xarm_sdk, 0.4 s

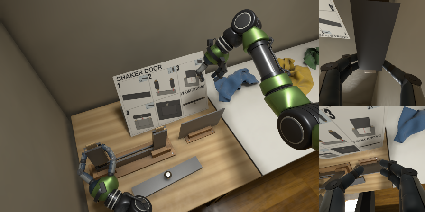R 679 -53 271, 2 3 -100, 14 -99 -2, 35, tips 0 -27 145, 12 26 147, -12 26 147. L 437 396 216, 93 27 24, -28 96 1, 48, tips 0 31 144, 12 -35 146, -12 -34 147. Camera 152 217 858, 57 -8 -82, -12 -99 1
right.set_servo_cartesian([679.5, -52.6, 270.9, -178.7, -1.3, 8.3])
right.set_gripper_position(239)
right.move_thumb(0.0, -26.7, 145.1)
right.move_index(11.5, 25.9, 146.7)
right.move_middle(-11.5, 25.9, 146.7)
left.set_servo_cartesian([437.1, 396.1, 215.9, 3.1, 76.0, 19.6])
left.set_gripper_position(323)
left.move_thumb(0.0, 30.6, 144.3)
left.move_index(11.5, -34.6, 145.9)
left.move_middle(-11.5, -34.4, 146.5)

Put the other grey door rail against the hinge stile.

right.set_servo_cartesian([678.8, -52.7, 271.2, -178.7, -1.4, 8.3])
right.set_gripper_position(242)
right.move_thumb(0.0, -26.9, 145.1)
right.move_index(11.5, 25.7, 146.1)
right.move_middle(-11.5, 25.7, 146.1)
left.set_servo_cartesian([436.7, 400.5, 211.7, -0.6, 74.0, 16.8])
left.set_gripper_position(224)
left.move_thumb(0.0, -0.8, 131.8)
left.move_index(11.5, -9.0, 139.5)
left.move_middle(-11.5, -2.6, 136.6)
